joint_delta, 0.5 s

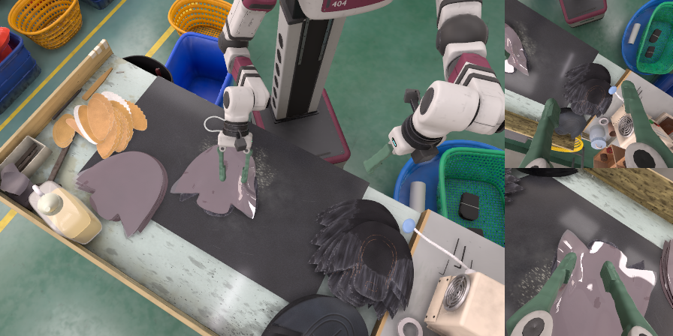R joints -18 17 124 -2 -62 -153, 383 -388 70, 70 -25 -67, -34 -94 -1, 42. L joints 91 -5 32 -162 115 -149, 523 -63 307, 0 0 -100, 0 100 0, 100. Torso joints 736. Camera 737 -430 993, -36 10 -93, 25 97 0

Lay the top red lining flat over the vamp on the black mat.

R500500500500500500538
